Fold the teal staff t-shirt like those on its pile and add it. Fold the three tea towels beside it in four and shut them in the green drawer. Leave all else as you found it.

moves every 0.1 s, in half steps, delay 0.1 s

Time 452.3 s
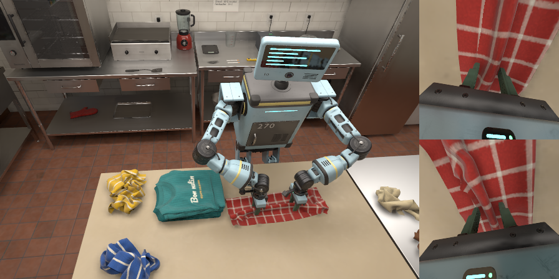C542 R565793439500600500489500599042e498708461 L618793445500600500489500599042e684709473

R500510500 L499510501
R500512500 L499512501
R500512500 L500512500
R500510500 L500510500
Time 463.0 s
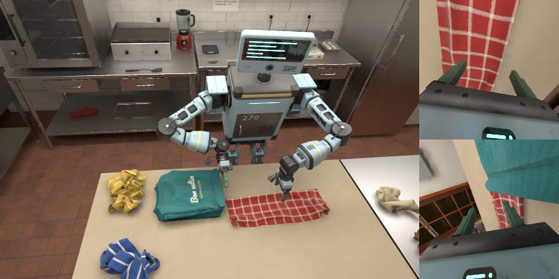C542 R523766456510557419494582557060e448708501 L598778459500600500489500599097e666702491

B462468500
B459466500
B458464499
B456463499
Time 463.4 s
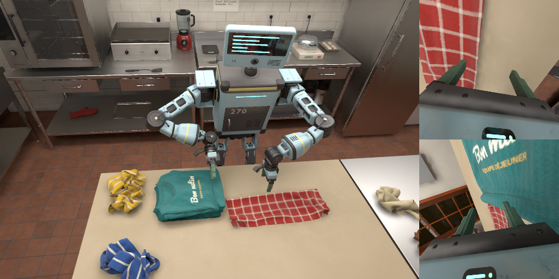C542 R507766472510557419494582557060e432708517 L582778474500600500489500599097e650702506

B455463500
B455462500
B454462500
L500500500 B453462500
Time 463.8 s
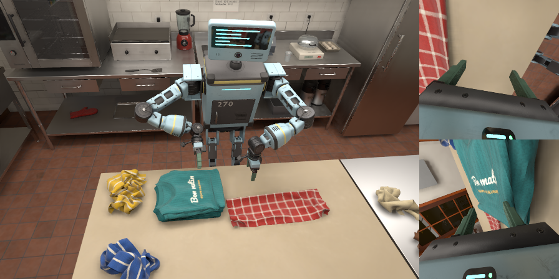C542 R488766490509557418494582557060e413708535 L562778493500600500489500599097e631702524

B453461500
B455462500
B455462500
B455463500
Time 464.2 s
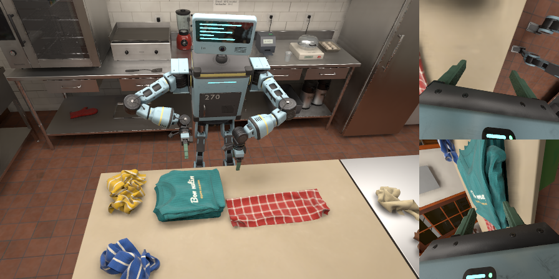C542 R468766509510557418494582557060e394708554 L543778511500600500489500599097e612702542

B456464500
B458465500
B460467500
B462468500
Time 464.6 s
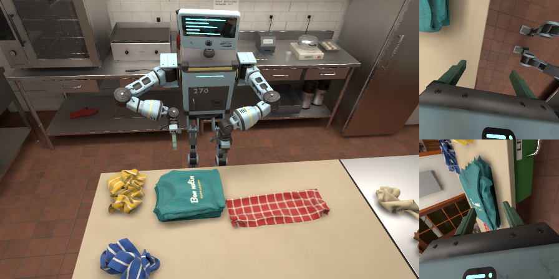C542 R450766526510557418494582557060e376708571 L525778529500600500489500599097e594702560

B465470500
B467472499
B469475499
B472477500
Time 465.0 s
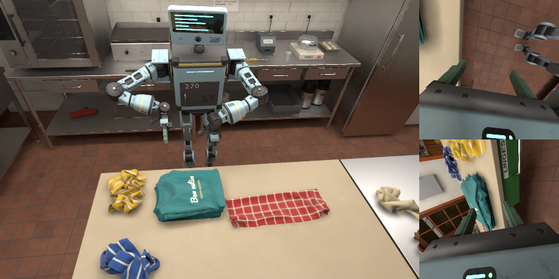C542 R435766540509557418494582557060e361708586 L510778543500600500490500599097e578702574

B475479500
B478482500
B482485500
B485487500
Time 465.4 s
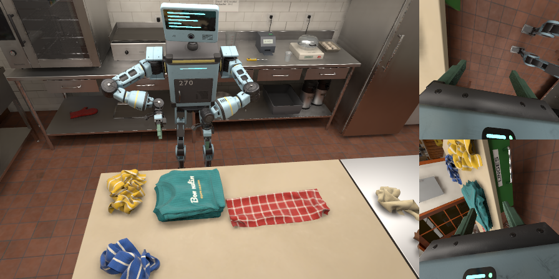C542 R425766550509557418494582557060e350708596 L500778553500600500489500599097e568702585

B489490500
B492494500
B496497500
hold
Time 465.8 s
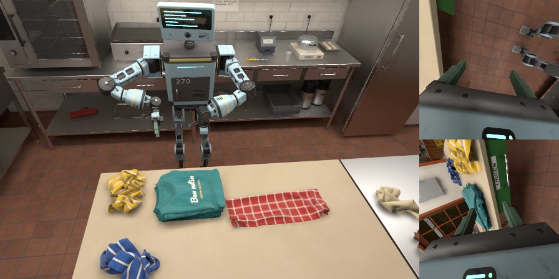C542 R421766554509557418494582557060e345708601 L496778557500600500490500599097e563702590

hold
hold
hold
hold
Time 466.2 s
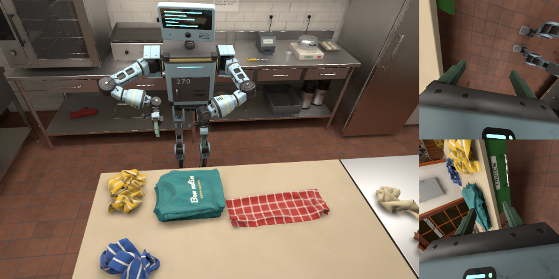C542 R421766554509557418494582557060e345708601 L496778556500600500490500599097e562702590

R498516493
R497534483497500500497
R494552472494500500500
R491566466493500499500
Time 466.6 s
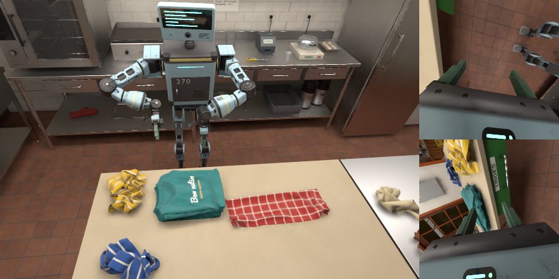C542 R421771551509556418494583556057e345709601 L496778556500600500489500599097e562702590

R491572463493500499500e518530492
R492570465493500499500e521530490
R492570465493500499500e522534491
R492574465493500499496e522536491
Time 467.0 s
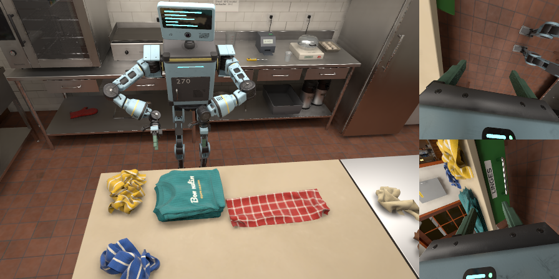C542 R418787543509551414495586551057e349716599 L496778556500600500490500599097e562701590

R491570463493500499500e527536492
R491572463493500499500e530538492
R491570463493500499500e534540493
R492570468494500500497e535542495
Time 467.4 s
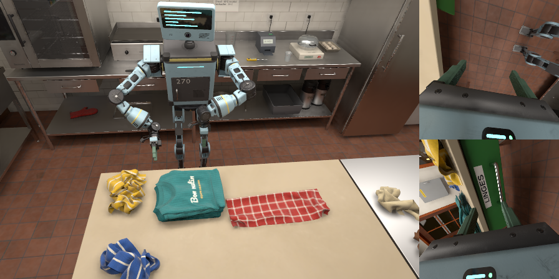C542 R416803535510546412495589545053e355725597 L496778556500600500489500599097e562702590

R494556472494500500500e530534498
R495542482e521526498
R496518490e510512498
R499504499500500500500
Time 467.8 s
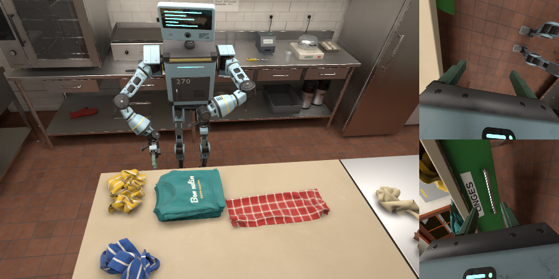C542 R414814530510543410495590542050e362733597 L496778556500600500490500599097e562702590

hold
R500500500
R500502497500500500497
R501506490
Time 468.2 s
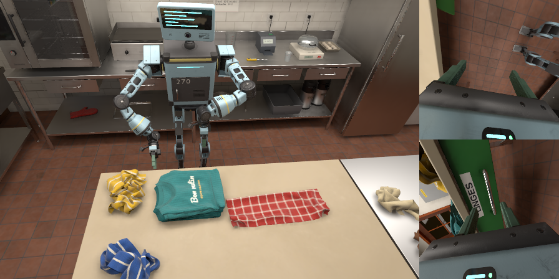C542 R414814529510542410495591542050e362733597 L496778556500600500489500599097e562702590

R502510480500500500492
R502516466
R503522459500500500496
R502520466
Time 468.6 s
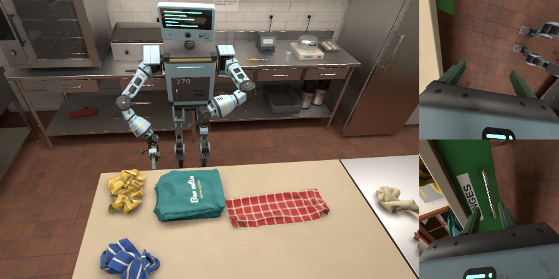C542 R414817524510542410496591542036e365735595 L496778556500600500489500599097e562702590

R502514477
R501506487
hold
hold
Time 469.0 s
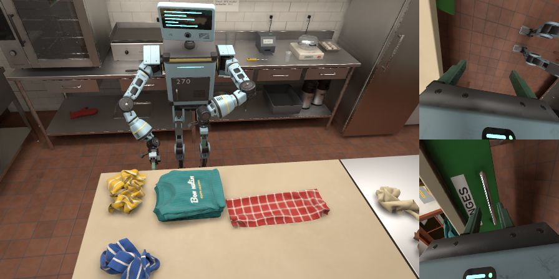C542 R415820519510542410495591542036e369737594 L496778556500600500490500599097e562702590

R499500499
R498502496
R501504493
R501504493
R501504490
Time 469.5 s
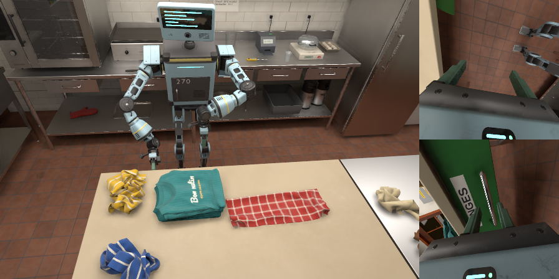C542 R415820518510542410495591542036e370737594 L496778556500600500490500599097e562702590

R501506490
R501506490e513500493
R501504490
R500502489
